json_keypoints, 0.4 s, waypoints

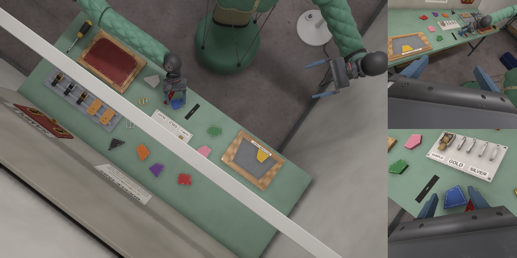R 690 -285 39, 69 12 -71, 18 -98 0, 72. L 588 262 295, 26 -80 -54, -93 -35 7, 110. Base. Camera 908 -179 1259, -8 0 -100, -12 99 1
{"right": {"points": [607.3, -299.5, 124.5, 682.2, -239.5, 39.1, 698.6, -329.6, 39.2]}, "left": {"points": [556.9, 358.5, 359.6, 527.8, 239.3, 299.7, 649.0, 285.4, 290.3]}, "base": [0.0, 0.0, 0.000]}

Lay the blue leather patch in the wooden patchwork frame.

{"right": {"points": [612.5, -298.8, 105.5, 687.5, -240.1, 20.1, 703.5, -327.5, 20.3]}, "left": {"points": [557.2, 358.4, 359.4, 528.1, 239.3, 299.6, 649.3, 285.4, 290.1]}}
